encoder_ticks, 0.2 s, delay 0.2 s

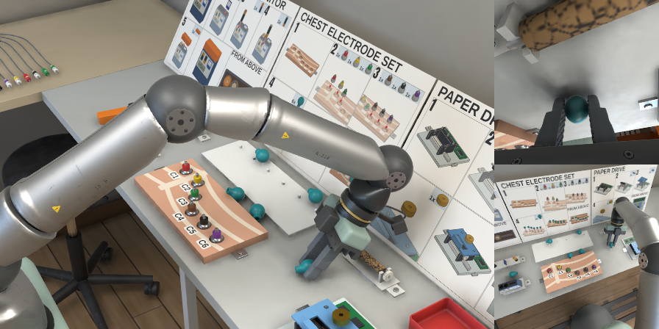R joints 16 51 -6 69 4 95 -3, 533 -173 857, -54 19 -82, -33 -95 0, 24. Torso joints 423. Camera -43 -967 1707, 42 73 -55, 86 -51 -2
2229,2625,1977,2833,2088,3133,2013,24,423

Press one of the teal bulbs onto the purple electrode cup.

2203,2477,1963,3024,2128,2949,2096,21,423
